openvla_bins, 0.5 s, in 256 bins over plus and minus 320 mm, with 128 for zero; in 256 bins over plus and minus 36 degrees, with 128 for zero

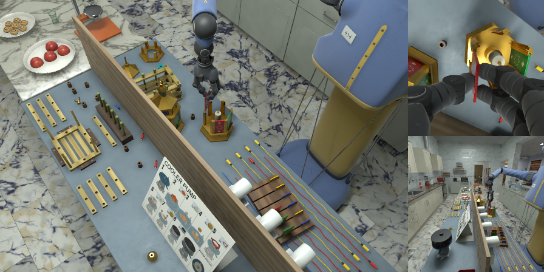R 15 -189 1527, 6 58 81, 92 29 -28, 0, tips 0 -11 176, 15 10 178, -15 10 178. Base. Camera 2202, 0 -56 -83

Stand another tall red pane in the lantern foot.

128 140 145 128 128 128 0 128 128 128 128 128 128 128 128 128 128 128 128
